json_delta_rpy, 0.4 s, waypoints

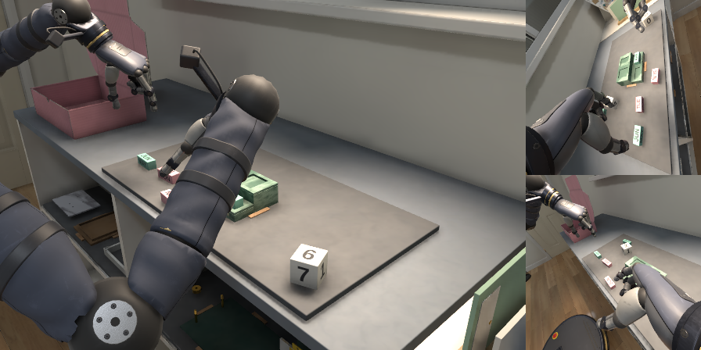R 444 -204 165, -47 55 -69, 80 59 -9, 56, tips 15 -2 125, 15 95 125, 6 43 74, -10 40 66, -22 39 60. L 518 94 175, 11 9 -99, -59 81 1, 49, tips 15 -3 125, 15 -90 125, 6 -43 74, -10 -40 66, -21 -39 59. Camera 79 -845 487, 58 68 -44, 75 -66 -2

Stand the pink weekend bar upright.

{"right": {"position": {"x": 41.8, "y": 73.7, "z": -45.2}, "rotation": {"roll": -5.4, "pitch": -7.1, "yaw": 27.1}, "thumb": {"thumb_x": 0.0, "thumb_y": -0.1, "thumb_z": 0.0}, "index": {"index_x": 0.1, "index_y": 0.3, "index_z": -0.3}, "middle": {"middle_x": 0.0, "middle_y": 0.0, "middle_z": 0.1}, "ring": {"ring_x": 0.0, "ring_y": 0.0, "ring_z": 0.1}, "little": {"little_x": 0.2, "little_y": 0.0, "little_z": 0.1}}, "left": {"position": {"x": 0.0, "y": 0.0, "z": -0.1}, "grip": 0.52, "thumb": {"thumb_x": -0.8, "thumb_y": 0.7, "thumb_z": -0.1}, "index": {"index_x": 0.0, "index_y": -0.2, "index_z": 0.0}, "middle": {"middle_x": 0.0, "middle_y": -0.1, "middle_z": -0.7}, "ring": {"ring_x": -0.1, "ring_y": 0.0, "ring_z": 0.1}, "little": {"little_x": 0.2, "little_y": 0.1, "little_z": 0.0}}}
